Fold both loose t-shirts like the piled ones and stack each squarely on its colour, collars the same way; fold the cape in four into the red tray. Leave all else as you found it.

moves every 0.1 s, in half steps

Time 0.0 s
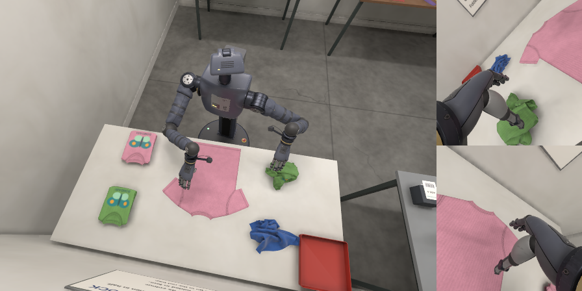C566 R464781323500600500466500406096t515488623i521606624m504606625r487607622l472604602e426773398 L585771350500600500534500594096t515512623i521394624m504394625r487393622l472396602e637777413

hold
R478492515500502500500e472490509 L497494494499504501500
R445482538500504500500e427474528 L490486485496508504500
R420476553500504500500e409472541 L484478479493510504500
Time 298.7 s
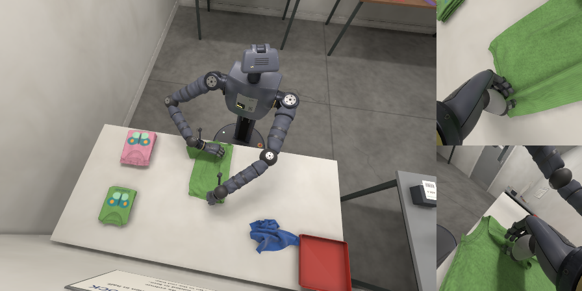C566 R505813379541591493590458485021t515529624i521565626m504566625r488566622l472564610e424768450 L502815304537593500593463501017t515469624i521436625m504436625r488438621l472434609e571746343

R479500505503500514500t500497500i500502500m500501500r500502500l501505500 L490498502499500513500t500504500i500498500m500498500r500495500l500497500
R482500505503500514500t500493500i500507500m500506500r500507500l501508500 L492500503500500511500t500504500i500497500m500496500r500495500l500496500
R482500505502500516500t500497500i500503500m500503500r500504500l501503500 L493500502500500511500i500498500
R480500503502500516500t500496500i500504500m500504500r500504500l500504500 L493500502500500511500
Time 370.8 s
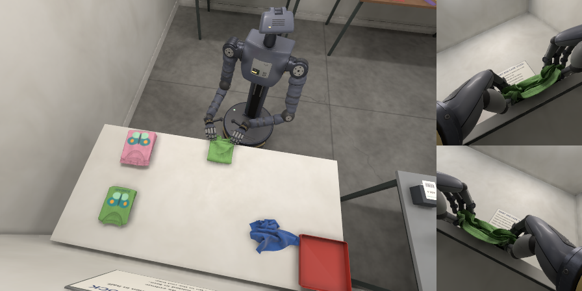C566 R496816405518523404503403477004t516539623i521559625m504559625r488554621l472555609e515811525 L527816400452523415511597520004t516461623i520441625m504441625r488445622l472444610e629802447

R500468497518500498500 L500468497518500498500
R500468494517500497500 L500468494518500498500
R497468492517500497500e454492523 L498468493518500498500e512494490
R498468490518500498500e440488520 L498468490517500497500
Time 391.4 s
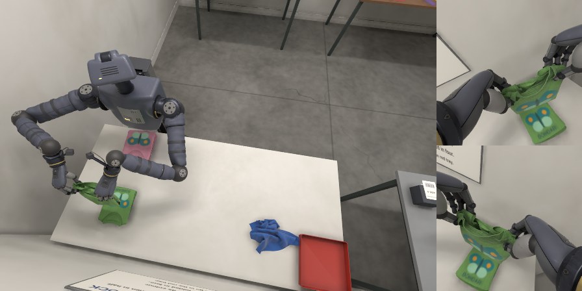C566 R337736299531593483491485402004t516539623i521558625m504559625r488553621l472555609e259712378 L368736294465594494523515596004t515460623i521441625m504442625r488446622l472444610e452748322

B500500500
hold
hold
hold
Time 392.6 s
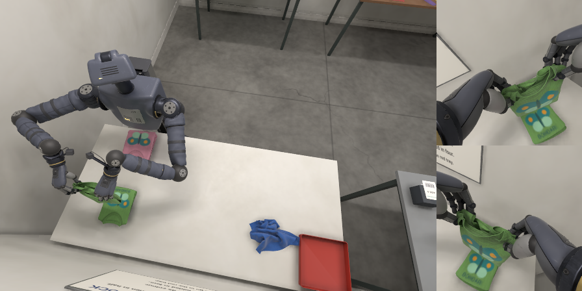C566 R337736299531593483491485402004t516539623i521558625m504559625r488553621l472555609e259712378 L368736294465594494523515596004t515460623i521441625m504442625r488446622l472444610e452748322

hold
hold
hold
hold
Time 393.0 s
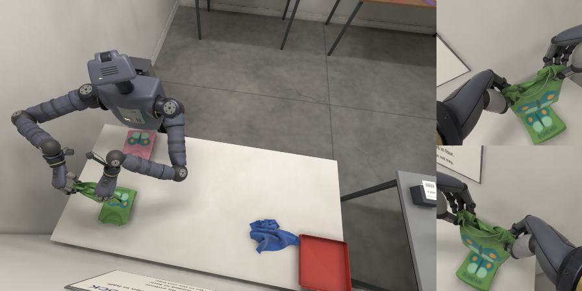C566 R337736299531593483491485402004t516539623i521558625m504559625r488553621l472555609e259712378 L368736294465594494523515596004t515460623i521441625m504442625r488446622l472444610e452748322

hold
hold
hold
hold
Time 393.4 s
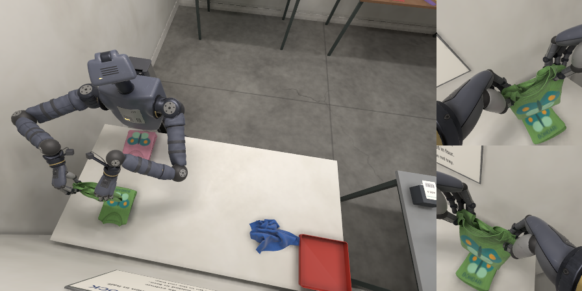C566 R337736299531593483491485402004t516539623i521558625m504559625r488553621l472555609e259712378 L368736294465594494523515596004t515460623i521441625m504442625r488446622l472444610e452748322

hold
hold
hold
hold
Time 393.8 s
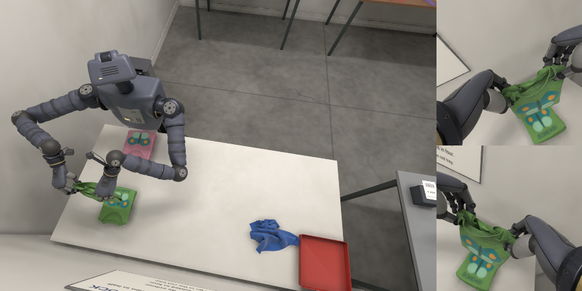C566 R337736299531593483491485402004t516539623i521558625m504559625r488553621l472555609e259712378 L368736294465594494523515596004t515460623i521441625m504442625r488446622l472444610e452748322

hold
hold
hold
hold
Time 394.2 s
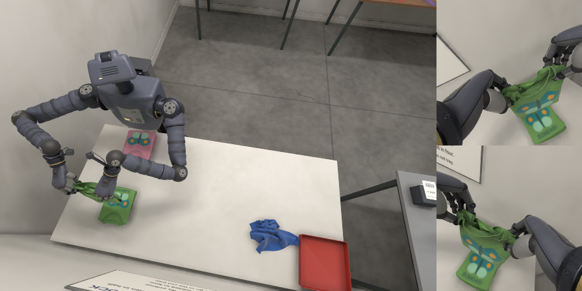C566 R337736299531593483491485402004t516539623i521558625m504559625r488553621l472555609e259712378 L368736294465594494523515596004t515460623i521441625m504442625r488446622l472444610e452748322

hold
hold
hold
R500510508 L500510511
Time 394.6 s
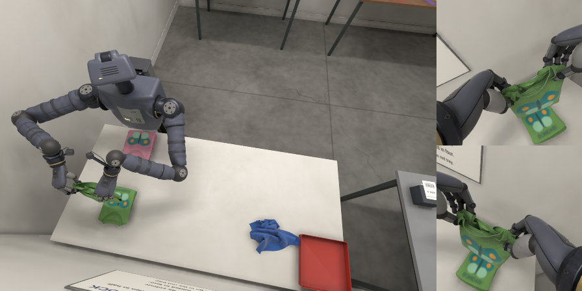C566 R337736299531593483491485402004t516539623i521558625m504559625r488553621l472555609e259712378 L368736294465593494523515596004t515460623i521441625m504442625r488446622l472444610e452748322

R502522518500498500500 L501520520500498500500
R501526523 L501526525
R501524523500498500500 L501526525500498500500
R501526520500498500500 L501526523
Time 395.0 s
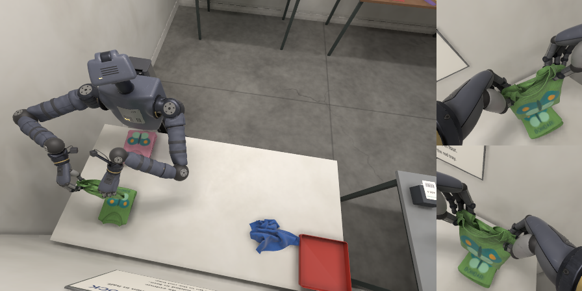C566 R337741303531593483492485401004t516539623i521558625m504559625r488553621l472555609e258715381 L368742299465593493522515596004t515460623i521441625m504442625r488446622l472444610e453751324

R502526518500498500500 L501526520500498500500
R501528517500498500500 L502526518
R501526517 L501528520500498500500
R502526516500498500500 L501526517
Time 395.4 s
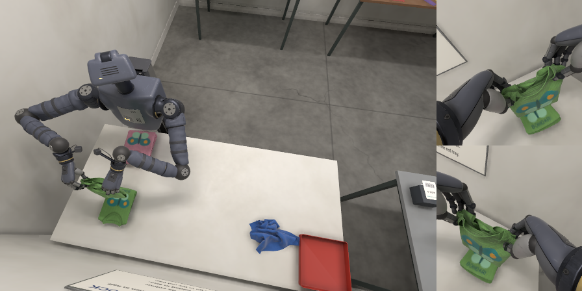C566 R337747307531593483494485401004t516539623i521558625m504559625r488553621l472555609e257717384 L368747303465593493520515597003t515460623i521441625m504442625r488446622l472444610e454756326

R502526516 L501526517500498500500
R500528514500498500500 L502526516
R502528513 L503528514500498500500
R503528514503498500500 L502528513
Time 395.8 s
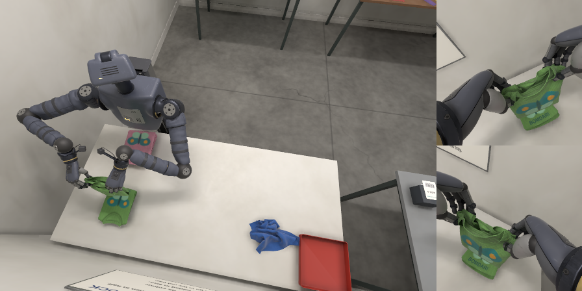C566 R338753310532593484495485401004t516539623i521558625m504559625r488553621l472555609e256720386 L368753306465593492519515597003t515460623i521441625m504442625r488446622l472444610e455759329

R502528513 L502528513503500500500
R500528511503500500500 L502528513504500498500
R502528510503500500500 L500528511504500498500
R502528510504500498500 L502528510503500500500
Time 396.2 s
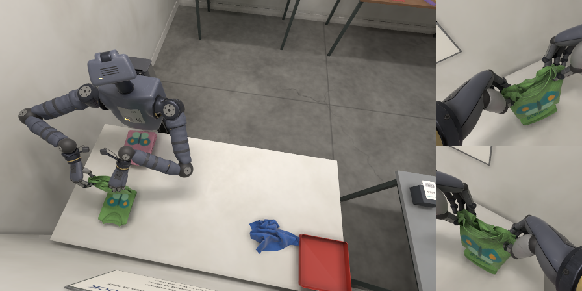C566 R338760312532594486495487401004t516539623i521558625m504559625r488553621l472555609e255722388 L368759309466594494519513597003t515460623i521441625m504442625r488446622l472444610e457763332

R502528510 L502530510503500500500
R502528507503500500500e501504501 L502530507504500498500
R502528504506500500500e503504497 L500528503506500500500
R500528497508500500500e503502491 L500528497508500500500
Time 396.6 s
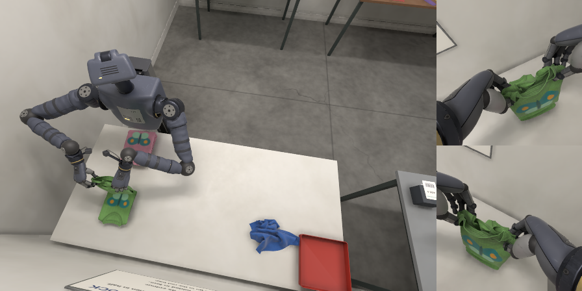C566 R338766314532594490495491401004t516539623i521558625m504559625r488553621l472555609e256724388 L369766310466594498519509598004t515460623i521441625m504442625r488446622l472444610e459766335

R498530493513500498500e504504487 L500528492513500498500e506504503
R498526487516500498500 L498526487516500498500e503498500
R498522484517500497500 L498522484517500499500
R498520482517500499500 L498520482518500498500
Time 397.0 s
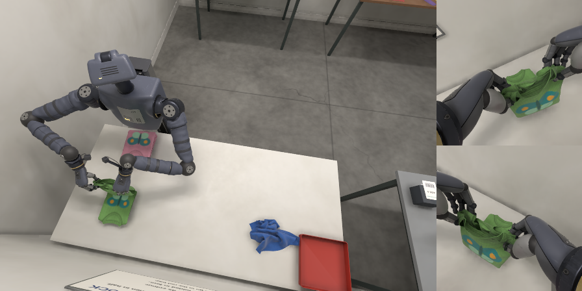C566 R338771311534594501495503400004t516539623i521558625m504558625r488553621l472555609e257724385 L368771308467594509519497598004t515460623i521442625m504442625r488446622l472444610e459766335

R496516477517500499500 L498516479517500497500
R498514473517500497500 L498514473516500498500
R496512469517500497500 L496512469516500498500
R496508466516500498500 L496510466516500498500
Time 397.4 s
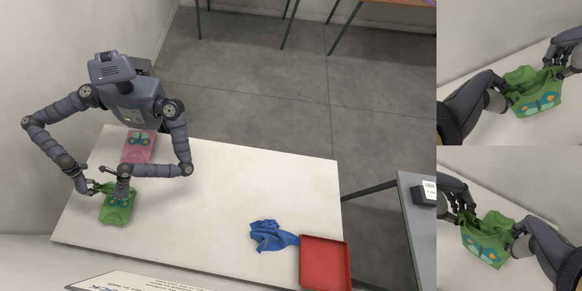C566 R337774306536593513495516401004t515539623i521558625m504558625r488553621l472555609e260725379 L368774302469593521519485597004t515461623i521442625m504442625r488446622l472444610e457765334

R496506466514500500500 L496506466516500498500
R498502479508500500500 L498502479
L498500493503500500500
R499498501500500500500
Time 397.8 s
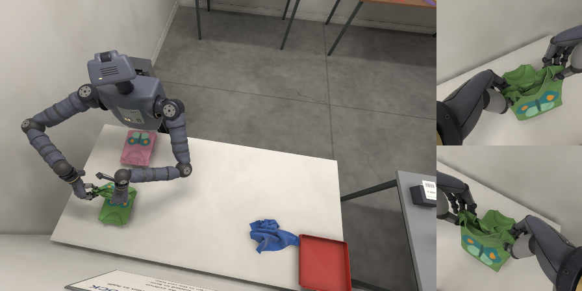C566 R337775302536592518495521402004t515539623i521558625m504558625r488553621l472555609e262725375 L367775298469592526519479596004t515461623i521442625m504442625r488446622l472444610e455764332

hold
R500500500
hold
hold
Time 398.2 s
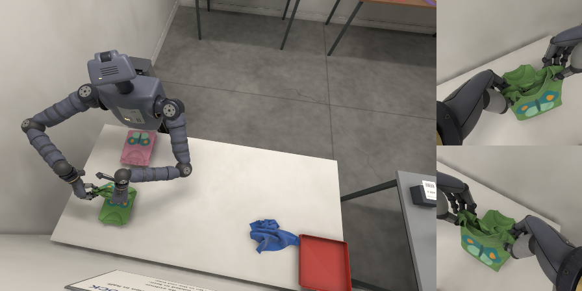C566 R337775302536592518495521402004t515539623i521558625m504558625r488553621l472555609e262725375 L367775298469592526519479596004t515461623i521442625m504442625r488446622l472444610e455764332

L501500501
hold
hold
hold
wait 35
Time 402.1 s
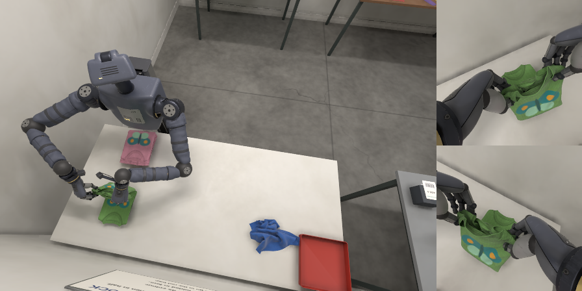C566 R337775302536592518495521402004t515539623i521558625m504558625r488553621l472555609e262725375 L367775299469592526519479596004t515461623i521442625m504442625r488446622l472444610e455764332

R498506487506500500500 L498506487506498500500
R496512475511498500500 L498510476511498500500
R496514469513498498500 L498514470513498498500
R496514469513498498500 L496516472513498498500
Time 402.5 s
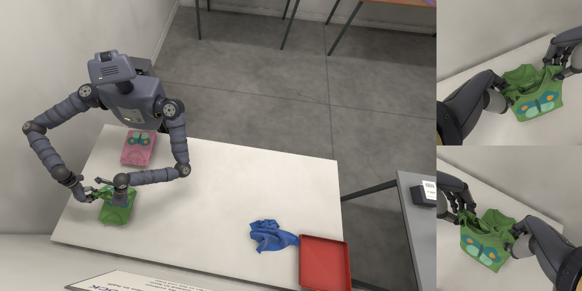C566 R336777298536590524496527404004t515539623i521558625m504558625r488553621l472555609e265725371 L367777295470590531518473595003t515461623i521442625m504442625r488446622l472444610e453763331

R496516472513498498500 L496516475513498498500
R498516473513498498500 L496516475513498498500
R498518473513498498500 L496516475513498498500
R498518473511500500500 L496518475513498498500
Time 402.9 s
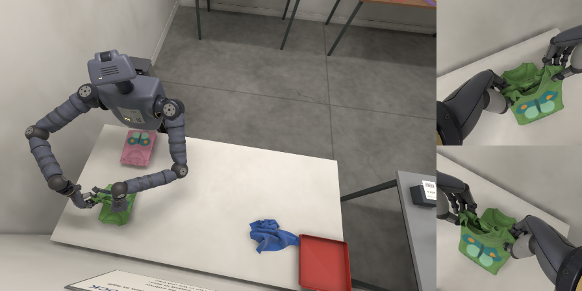C566 R335780292537587533498536407004t515539623i521558625m504558625r488553621l472555609e270727364 L366780289470587540516463592003t515461623i521442625m504442625r488446622l472444610e449762330

R496520475511500500500 L499520475511498500500
R495520476511500500500e525504474 L498520476511500500500
R496522477513500498500e527502471 L498520476511500500500
R498522476513500498500 L498522476513500498500
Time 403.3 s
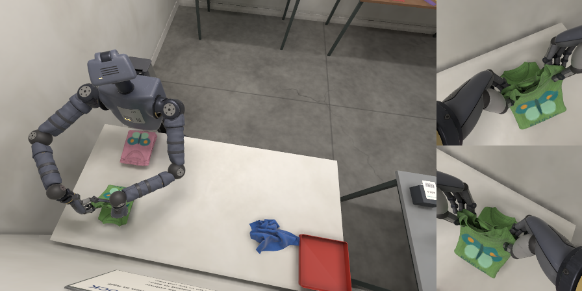C566 R335785287538583541499545411004t515539623i521558625m504558625r488553621l472555609e275728359 L365785284471583548516455588003t515461623i521442625m504442625r488446622l472444610e446760328

R498524476511500500500 L496524477513500498500
R496524477511500500500 L496524477511500500500
R497524480513500498500 L498524479511500500500
R498524482513500498500 L499526480513498498500
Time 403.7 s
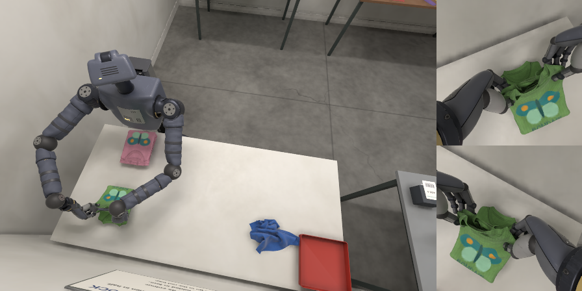C566 R334790283539578549499553415004t515539623i521558625m504558625r488553621l472555609e282730353 L365790280471578555516447583003t515461623i521442625m504442625r488446622l472444610e441758327

R498526482511500500500 L498526482511498497500
R498528482510500501500 L497526483510500498500
R498528484510500501500 L498528484510500498500
R498526487511500500500 L500528486510500498500
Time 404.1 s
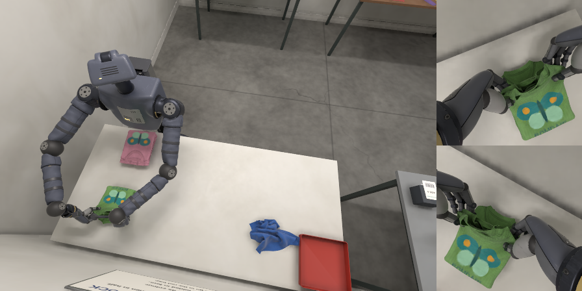C566 R334796279539574555500560420004t515539623i521558625m504558625r488553621l472555609e291733348 L364796276472573562514439578003t515461623i521442625m504442625r488446622l472444610e435755325

R500526486510500498500 L498526487508500500500
R498526487508500500500 L498526490508500500500
R498518493506500500500 L500516494506500500500
hold
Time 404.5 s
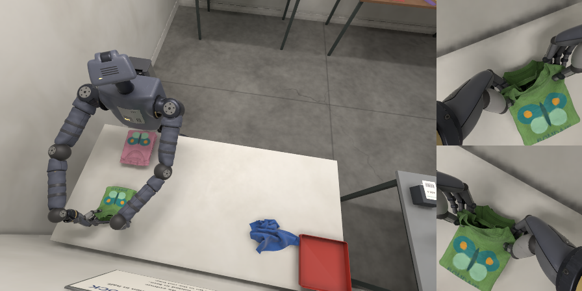C566 R333801277539569560500565424004t515539623i521558625m504558625r488553621l472555609e300735344 L364801274473569567514434574003t515461623i521442625m504442625r488446622l472444610e430752325

hold
hold
hold
hold
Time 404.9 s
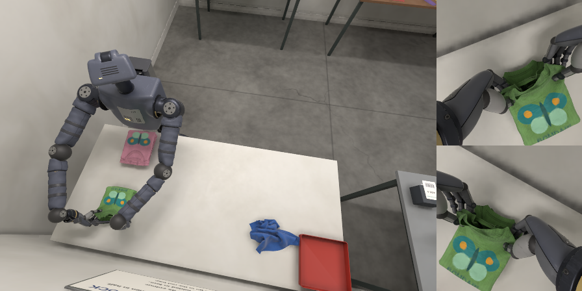C566 R333801277539570560500565424004t515539623i521558625m504558625r488553621l472555609e300735344 L364801274473570566514435574003t515461623i521442625m504442625r488446622l472444610e430752325

hold
hold
R500502497503502500500 L500504497503500500500
R500506494 L498506493
R501508493 L498508490503502500500
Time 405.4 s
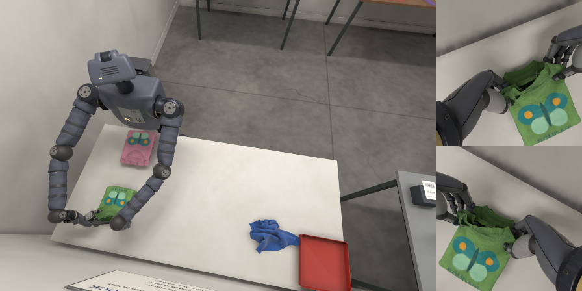C566 R333801276540569561499566425004t515539623i521558625m504558625r488553621l472555609e302736343 L364801274473569567514434573003t515461623i521442625m504442625r488446622l472444610e428751324

R500508494503500500500 L500508492
R498504496 L498504496
R501502499500500500500
hold
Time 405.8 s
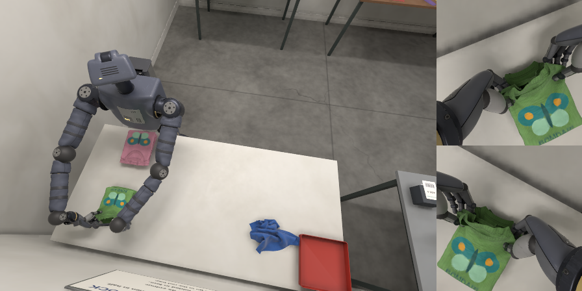C566 R333802275540568561500567426004t515539623i521558625m504558625r488553621l472555609e305736342 L364802272473568568515433573003t515461623i521442625m504442625r488446622l472444610e426749324

hold
hold
hold
R500498497497500500500t501510497r500501500 L500500497t501491497i499506498
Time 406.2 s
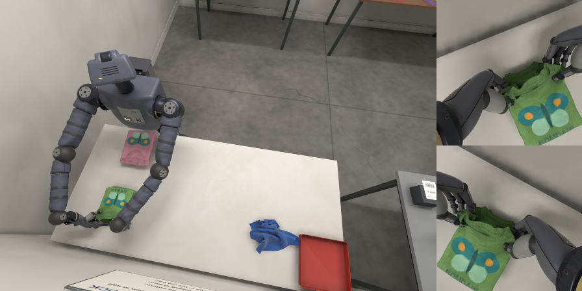C566 R333803275540568561499567426004t515539623i521558625m504558625r488553621l472555609e305736342 L364803272473568568515433573003t515461623i521442625m504442625r488446622l472444610e426749324

R500498494t500503499i500498499m501500500r500505500l500504500 L500498494497500500500t501492497i499505498
R498498490494500500500t500495501i500502500m500503501r500508500l500506500 L498498490493500502500t501496499i500503499m500501500r500498500l500498500
R500498489492500500500t500493501i500504500m500504501r500508500l499508500 L498500487490500502500t501503501i500499500m500497501r500494500l500494500
R500498486490500502500t500487501i500509500m500509500r500510500l500510500 L498500484490500502500t501512501i500492500m500492500r500491499l499488500
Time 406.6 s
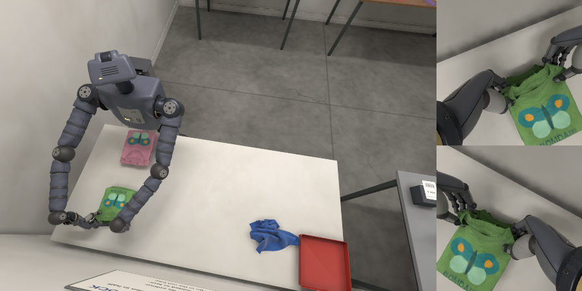C566 R333802273540571558499563422012t515534624i521561625m504562626r488561621l472562609e305736342 L363802270473571564516437576007t515463624i521441625m504440625r488443622l472441610e426749324

R498500484490500502500t500491500i500505500m500503500r500504500l500505500 L495498485490500499500t500508501i500496500m500496500r500492500l500493500
R498500482489500500500t500493500i500505500m500505500r500506500l501506500 L494498483489500500500t500512500i500492500m500493500r500491500l500492500
R499498483487500502500t500498500 L494498483487500502500t500505500i500497500m500497500r500495501
R501498482484500502500t500499500l500504500 L498500482486500503500i500496500m500496500r500495500l501495500
